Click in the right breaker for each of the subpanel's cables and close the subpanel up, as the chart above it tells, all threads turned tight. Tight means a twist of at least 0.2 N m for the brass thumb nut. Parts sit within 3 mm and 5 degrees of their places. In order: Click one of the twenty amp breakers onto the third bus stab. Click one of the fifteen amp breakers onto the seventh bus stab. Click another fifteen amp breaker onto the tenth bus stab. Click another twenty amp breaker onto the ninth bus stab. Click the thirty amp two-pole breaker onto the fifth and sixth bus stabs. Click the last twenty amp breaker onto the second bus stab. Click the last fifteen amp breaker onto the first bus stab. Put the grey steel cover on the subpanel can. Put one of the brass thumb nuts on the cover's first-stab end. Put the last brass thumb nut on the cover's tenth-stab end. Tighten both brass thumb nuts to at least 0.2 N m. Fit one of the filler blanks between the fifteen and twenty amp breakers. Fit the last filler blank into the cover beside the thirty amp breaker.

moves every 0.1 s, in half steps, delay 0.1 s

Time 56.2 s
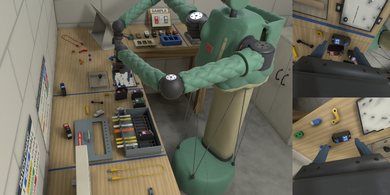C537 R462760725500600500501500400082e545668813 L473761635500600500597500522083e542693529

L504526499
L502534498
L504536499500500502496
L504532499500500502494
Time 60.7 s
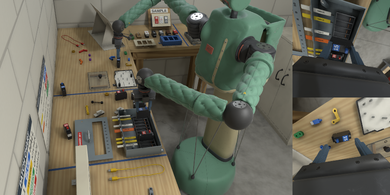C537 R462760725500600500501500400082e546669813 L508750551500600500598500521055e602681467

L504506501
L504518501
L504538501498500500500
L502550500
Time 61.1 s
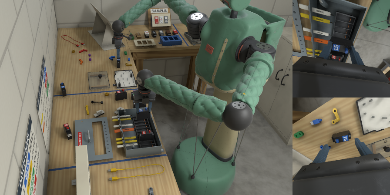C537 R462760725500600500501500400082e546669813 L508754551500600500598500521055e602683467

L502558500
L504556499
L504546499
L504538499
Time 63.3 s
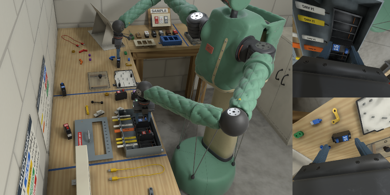C537 R462760725500600500501500400082e546668813 L508769551500600499598500521055e601691468

hold
hold
L504498501
hold
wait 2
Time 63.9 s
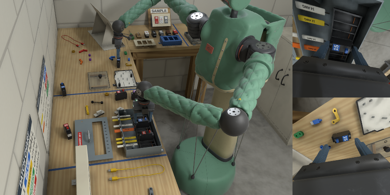C537 R462760725500600500501500400082e546668813 L508769551500600499598500521072e601691468

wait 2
R504504499
R504514499500500500497
R504526499
R502534498
R502536498502500500496
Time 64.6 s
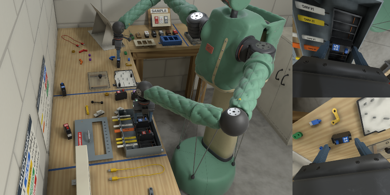C537 R462764725500600500501500400079e544668813 L508769551500600499598500521072e601691468

R502534498502500500495
R504526499
R504514501
hold
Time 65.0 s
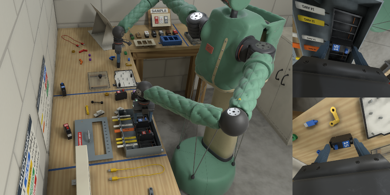C537 R462771725500600501501501400074e541669811 L508769551500600499598500521072e601691468

R502498500
R502498498500500502473
hold
hold
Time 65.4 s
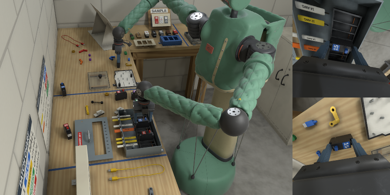C537 R462772725500600500501500400055e541669811 L508769551500600499598500521072e601691468

hold
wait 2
R502488500 L502488498
R502476500e498510500 L502476498
R504454499500502500500 L505454497500502502500
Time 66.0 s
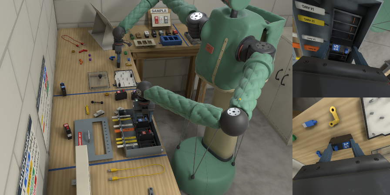C537 R462771725500600500501500400055e542669812 L508768551500600499598500521072e601690468

R506434493500506502500 L510436492499502506500
R506414481500512508500 L517416479497502512500
R509408467503516515500 L528412467494502517500e546452476
R511416449503520521500 L541418452493502523500
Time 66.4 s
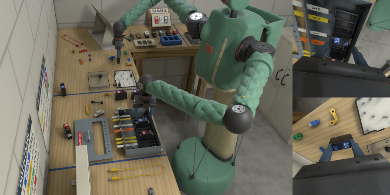C537 R462760723497600500497500400055e545668813 L510757549496600498598504520072e605685466

R516426430501522525500 L553426438490502526500
R519446414497524524500e458520485 L563444428488502524500
R522462402495524521500e441526479 L568454423488504518500
R525478397492524517500e425526469 L573466420490504510500
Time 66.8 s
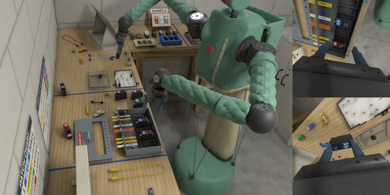C537 R466744707480598503479498402055e541671811 L522741535477597491596524517072e631676456

R528486394490524510500e413530460 L578472419491502504500
R531490390487524503500 L580474417494502499500
R533494390485524501500 L582478418493502494500
R533498389486524499500 L584480416493502494500
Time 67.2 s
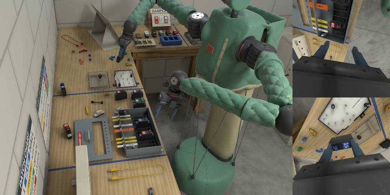C537 R471742685474597500463490408055e523676803 L537736518475596486595527513072e657673452

R533496390486522499500 L582478418493500494500e607490499
R533496390486522497500 L582478418493500494500e601490506
R532496392486522497500 L581478422493502494500e600494510
R532496392486524497500 L576482427495502495500
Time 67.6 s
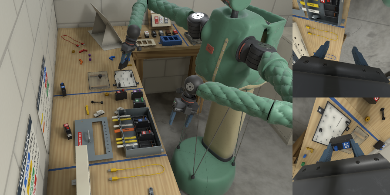C537 R476742665475597495449483415055e508680792 L552732503478596482596525511072e675672453

R533496389486524497500 L568484433497502495500
R533496389487524495500 L551486448
R531498390487524495500e414526391 L534490467
R531498388487524495500e417524383 L518494484498500500500
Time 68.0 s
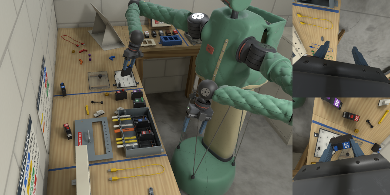C537 R483742639477597490434476429055e485688768 L566729489480596480597522509072e696673456

R533496390487522495500e426524381
R534498395487522495500
R532496392487524493500
R534498393490524492500
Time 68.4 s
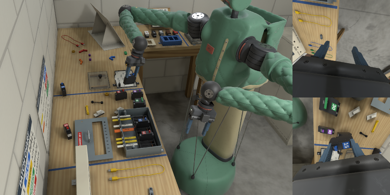C537 R490742616478596485422474443055e472693744 L567729487480596479597522509072e697673457

R535498391492524490500
R534498395499524485500e457520363
R532502401504524480500
R534506401509524479500
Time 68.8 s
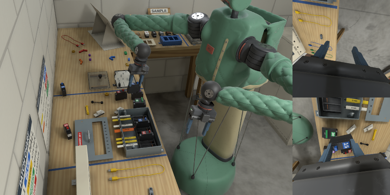C537 R496742596483597485412478457055e465697723 L567729487480596479597522509072e697673457

R535510405513522478500
R530518419514520483500
R525524432511520486500
R518524455508516492500
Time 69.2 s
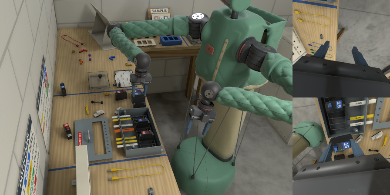C537 R502745576496600496404495471055e460702696 L567729487480596479597522509072e697673457

R510518474503510495500
R504508491500504498500
hold
hold
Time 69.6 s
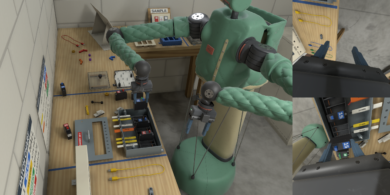C537 R505750569500600500402500479055e461705687 L567729487480596479597522509072e697673457

hold
hold
hold
R499496504 L499496504
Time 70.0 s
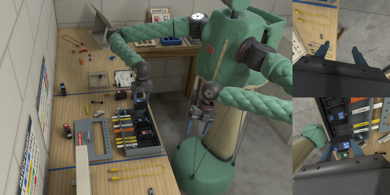C537 R505750569500600500402500479055e461705687 L567729487480596479597522509072e697673457

R499496506 L499496506
L499496506
hold
hold
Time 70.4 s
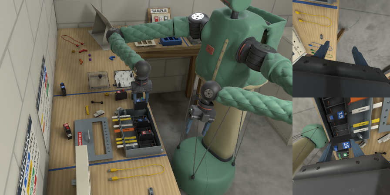C537 R504750569500600500402500479055e461705687 L567729488480596479597522509072e696673456

hold
R502508502
R502520502500502500500
R499538504
R499552504
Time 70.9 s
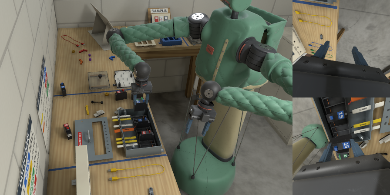C537 R505753569500600500402500479055e461706687 L567729488480596479597522509072e696673456

R501560504e507526497
R502556502500500502500
R502544502
R502538502
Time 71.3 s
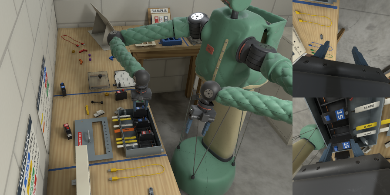C537 R504765569500600500402500480055e462711688 L567729488480596479597522509072e696673456

R500528502
R500526502
R502520502
R500524502
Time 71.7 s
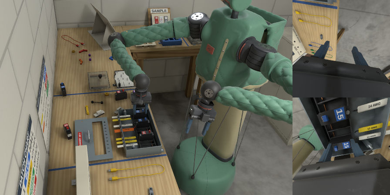C537 R504770569500600500402500480055e463714688 L567728488480596479597522509072e696673456

hold
hold
hold
hold
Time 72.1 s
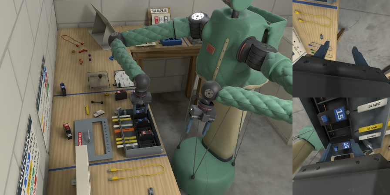C537 R504770569500600500402500480055e463714688 L567729488480596479597522509072e696673456

R502516502
R502506502
R502500502
R502496502
R502494502
